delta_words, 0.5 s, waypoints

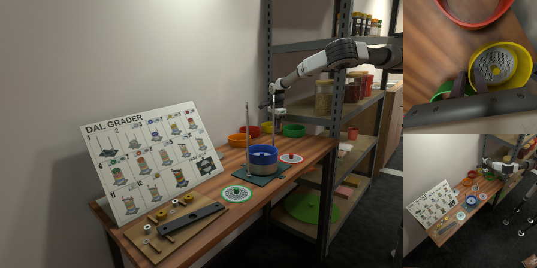R 375 380 1174, -1 100 -1, -22 0 98, 22. Base. Camera 407, -3 30 95, 100 9 0

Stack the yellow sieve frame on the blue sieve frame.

R close 22
